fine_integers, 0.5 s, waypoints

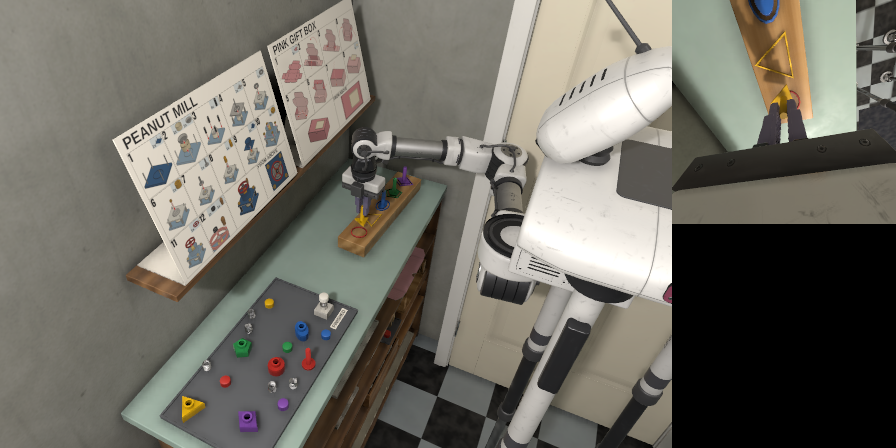R 665 -250 117, 0 -5 -100, -100 8 0, 11. Base. Camera 233 817 1015, 34 -69 -64, -90 -44 1
66543,-25012,11678,21090,-22793,537,1070,0,0,0

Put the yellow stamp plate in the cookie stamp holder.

65804,-30734,10278,19319,-24234,540,0,2,-12,-1
